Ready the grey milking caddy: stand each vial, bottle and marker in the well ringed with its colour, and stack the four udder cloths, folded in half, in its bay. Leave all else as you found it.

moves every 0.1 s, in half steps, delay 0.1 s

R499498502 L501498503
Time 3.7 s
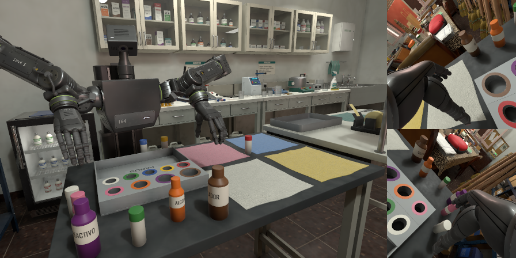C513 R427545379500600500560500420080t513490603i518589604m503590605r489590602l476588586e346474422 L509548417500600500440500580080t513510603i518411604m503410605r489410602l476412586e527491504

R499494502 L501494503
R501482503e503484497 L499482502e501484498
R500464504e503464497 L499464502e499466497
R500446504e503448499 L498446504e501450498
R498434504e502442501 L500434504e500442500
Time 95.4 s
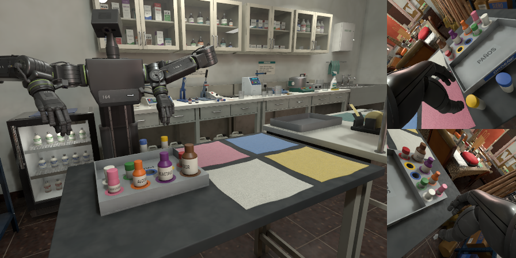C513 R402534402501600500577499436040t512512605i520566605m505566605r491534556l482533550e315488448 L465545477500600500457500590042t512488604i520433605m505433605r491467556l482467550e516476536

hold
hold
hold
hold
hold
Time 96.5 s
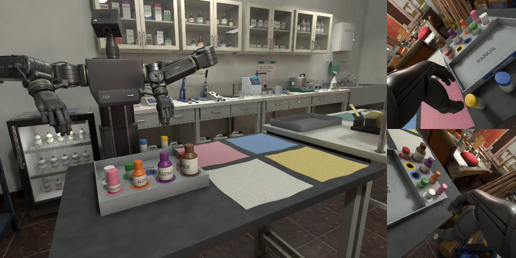C513 R403534402501600500577500436040t512512605i520566605m505566605r491534556l482533550e315488448 L465547477500600500457500590042t512488604i520433605m505433605r491467556l482467550e516477535

L499538508
L497544507
L497550507
L498548505e498528484
L498544504e499524487
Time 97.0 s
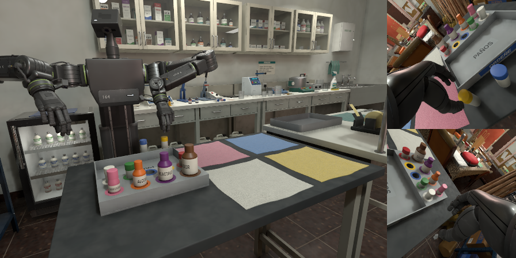C513 R403534402501600500577500436040t512512605i520566605m505566605r491534556l482533550e315488448 L465555478501600500457500590042t512488604i520433605m505433605r491467556l482467550e516482533

L498536504e499520488
L498530504e500518491
L499520502e499512493
L501514503
hold
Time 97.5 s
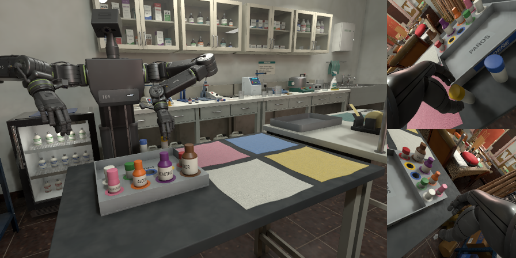C513 R403534402501600500577500436040t512512605i520566605m505566605r491534556l482533550e315488448 L465562478500600500457500590042t512488604i520433605m505433605r491467556l482467550e516487531

hold
L499500502
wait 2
Lt501495500i500505500m500505500
hold
Lt500495500i500505500m500505500
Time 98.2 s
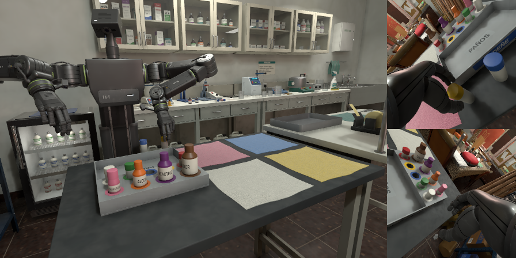C513 R403534402501600500577500436040t512512605i520566605m505566605r491534556l482533550e315488448 L465563478500600500457500590040t512488604i520434605m505434605r491467556l482467550e516487531

Lt500496500i500505500m500505500
Lt500496500i500505500m500505500
Lt500496500i500505500m500505500
Lt500496500i500505500m500505500
Lt500500499i500501500m501500500
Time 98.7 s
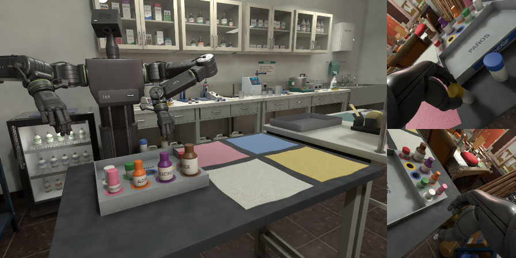C513 R403534402501600500577500436040t512512605i520566605m505566605r491534556l482533550e315488448 L465563478500600500457500590026t513481605i520442606m505442605r491467556l482467550e516487531

Lt501493499i500503499m500502499r500500499
Lt501485497i499506498m500505498r500500498l501499498
Lt502481495i499509497m499508497r500500497
hold
Lt501482495i499510497m500510496r500500498l500500498
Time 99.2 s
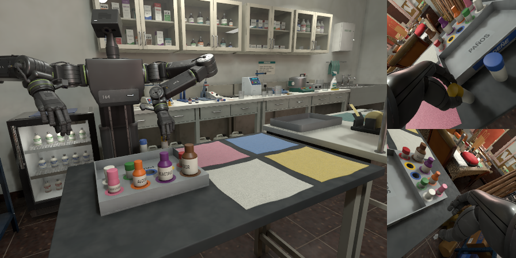C513 R403534402501600500577500436040t512512605i520566605m505566605r491534556l482533550e315488448 L465563478500600500457500590023t513479604i520443605m505443605r492467554l482467548e516487531

Lt501483495r500500498
Lr500500498l500500498
hold
Lm499509497r500500498l500499498
hold
